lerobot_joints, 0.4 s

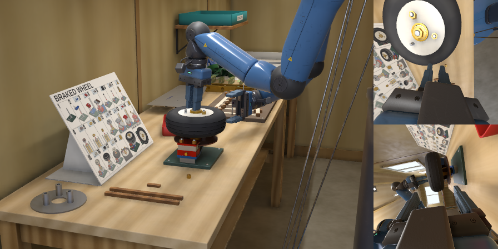R joints 48 1 64 80 -110 -28, 385 -247 128, 43 90 0, 0 0 -100, 88. L joints -25 12 105 0 -113 -97, 468 40 205, 7 -3 -100, -85 51 -7, 18. Torso joints 818. Camera 179 1456 556, 21 -94 -28, -98 -21 -1
{"right_j1.pos": 48.2, "right_j2.pos": 0.8, "right_j3.pos": 63.6, "right_j4.pos": 79.6, "right_j5.pos": -110.1, "right_j6.pos": -27.5, "right_grip.pos": 94, "left_j1.pos": -24.5, "left_j2.pos": 11.9, "left_j3.pos": 105.5, "left_j4.pos": -0.4, "left_j5.pos": -113.1, "left_j6.pos": -96.6, "left_grip.pos": 19, "t1.pos": 817.9}

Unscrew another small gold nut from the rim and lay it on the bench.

{"right_j1.pos": 48.2, "right_j2.pos": 0.7, "right_j3.pos": 63.7, "right_j4.pos": 79.6, "right_j5.pos": -110.1, "right_j6.pos": -27.5, "right_grip.pos": 94, "left_j1.pos": -33.3, "left_j2.pos": 20.4, "left_j3.pos": 93.8, "left_j4.pos": 0.0, "left_j5.pos": -113.1, "left_j6.pos": -129.0, "left_grip.pos": 19, "t1.pos": 817.9}
